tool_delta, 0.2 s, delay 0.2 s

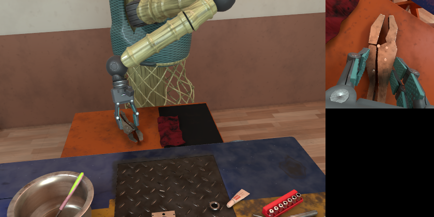R -172 638 1002, 13 92 -38, -95 0 -32, 54. Camera 1521, -2 50 87, 100 5 0

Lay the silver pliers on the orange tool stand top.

R498500503500500500490
